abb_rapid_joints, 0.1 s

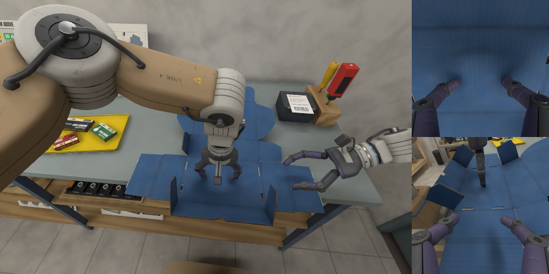R joints 80 58 -96 90 -41 47 138, 386 -204 915, -9 86 -50, 99 3 -14, 65, tips 0 -41 146, 0 40 147. L joints 106 -14 -116 78 -63 17 95, 382 0 868, 5 -1 -100, -3 100 -1, 64, tips 0 41 146, 0 -40 147. Torso joints 474. Base. Head 6 47. Camera 101 6 1343, 68 7 -73, 11 -99 0
T_ROB_R: MoveAbsJ [80.4,57.6,-96.4,89.7,-41.1,46.6,137.9], vmax, fine, tool0;
T_ROB_R: g_MoveTo 65.0;
T_ROB_R: Set_thumb [0.0,-41.3,146.3];
T_ROB_R: Set_index [0.0,40.2,147.0];
T_ROB_L: MoveAbsJ [106.0,-13.9,-116.3,77.6,-63.2,16.9,94.8], vmax, fine, tool0;
T_ROB_L: g_MoveTo 63.7;
T_ROB_L: Set_thumb [0.0,40.8,146.1];
T_ROB_L: Set_index [0.0,-39.6,146.5];
Set_torso [474.3];
Set_base [0.0,0.0,0.0];
Set_head [6.0,47.0];

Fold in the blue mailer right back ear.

T_ROB_R: MoveAbsJ [83.9,47.7,-103.1,68.7,-44.2,58.2,130.1], vmax, fine, tool0;
T_ROB_R: Set_thumb [0.0,-41.6,146.2];
T_ROB_R: Set_index [0.0,40.5,147.0];
T_ROB_L: MoveAbsJ [105.3,-14.8,-117.1,76.7,-63.2,16.7,94.8], vmax, fine, tool0;
T_ROB_L: g_MoveTo 70.7;
T_ROB_L: Set_thumb [0.0,41.5,145.9];
T_ROB_L: Set_index [0.0,-45.0,147.7];
Set_torso [475.4];
Set_base [0.0,0.1,0.0];
Set_head [6.1,47.0];
